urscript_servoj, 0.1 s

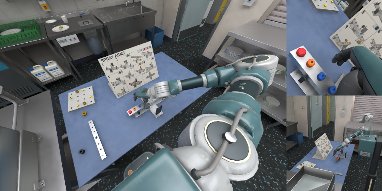R joints 87 85 -120 133 -147 37 -126, 393 -228 103, 3 3 -100, 93 36 4, 76, tips 15 3 125, 23 93 127, 6 95 126, -10 40 66, -22 39 59. Torso joints 800. Base. Head -35 54. Camera 111 -48 651, 48 -33 -81, -57 -82 0
servoj([1.5216, 1.4835, -2.0952, 2.3270, -2.5726, 0.6469, -2.1974])
rq_move(54)
set_thumb([0.015, 0.003, 0.125])
set_index([0.023, 0.093, 0.127])
set_middle([0.006, 0.095, 0.126])
set_ring([-0.010, 0.040, 0.066])
set_little([-0.022, 0.039, 0.059])
set_torso([0.800])
set_base([0.000, 0.000, 0.0000])
set_head([-0.6072, 0.9491])

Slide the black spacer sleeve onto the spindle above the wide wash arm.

servoj([1.4248, 1.3119, -2.0214, 2.3874, -2.7293, 0.8472, -1.9145])
rq_move(97)
set_thumb([0.015, 0.014, 0.125])
set_index([0.023, 0.087, 0.126])
set_middle([0.006, 0.083, 0.126])
set_little([-0.021, 0.039, 0.059])
set_base([0.000, 0.000, 0.0004])
